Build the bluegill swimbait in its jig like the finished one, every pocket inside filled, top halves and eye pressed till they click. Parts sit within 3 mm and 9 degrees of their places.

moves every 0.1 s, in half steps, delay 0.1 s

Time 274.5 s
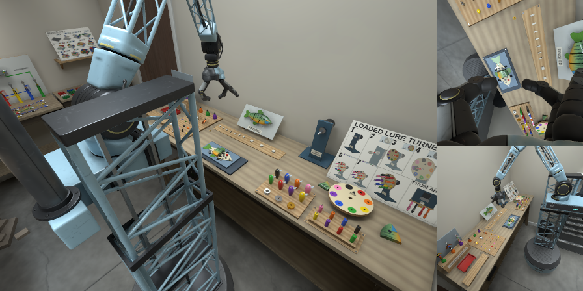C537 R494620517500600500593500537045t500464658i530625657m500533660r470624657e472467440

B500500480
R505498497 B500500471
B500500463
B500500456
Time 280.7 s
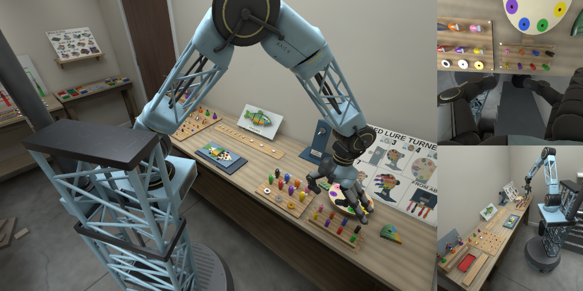C537 R601657372500600500573500431052t500461661i530625657m500537664r470624657e518509362

R604528470500488500500
R611536469500486500500e571578472
R611540469500486500500e572586469
R611542466501486497500
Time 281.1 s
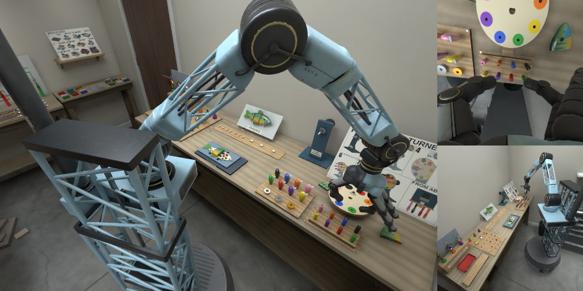C537 R623664366499600500578501438052t500461662i530625657m500537664r470624657e532525357

R611544466501486497500
R609546470499486498500
R605550471499488498500
R601552472498490496500e560612492
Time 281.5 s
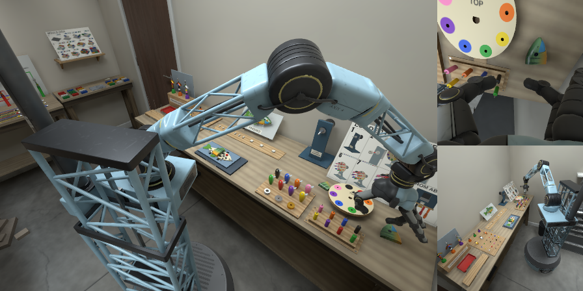C537 R645673360498600500584502446052t500461662i530625657m500537664r470624657e546545354

R584550474500492496500e551604493
R563546481
R535528492
R513510499499498498500
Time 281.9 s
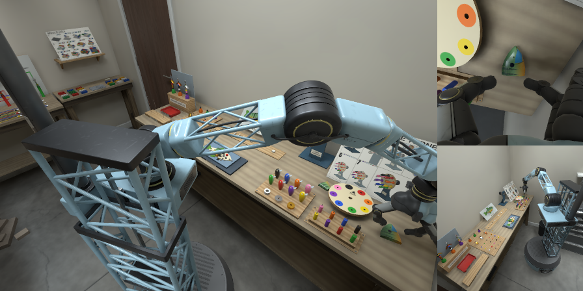C537 R658682356499600500586501449052t500461662i530625657m500537664r470620661e554563353

R505500497
hold
R502500499r500506494
R503508496502504499500r500507493
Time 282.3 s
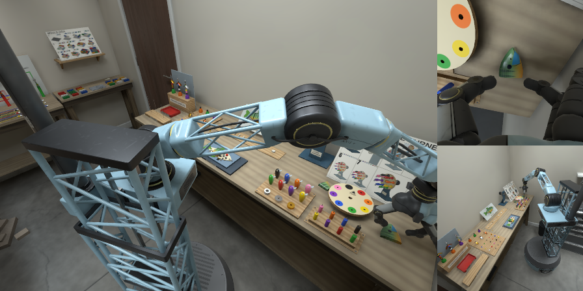C537 R659682355500600500586500449052t500461662i530625657m500537664r470618662e554563354

R503520496500512500500r500509492
R503534496500518500500r500509493
R504538495501518502500r500509492
R504540491503514501500r500510491
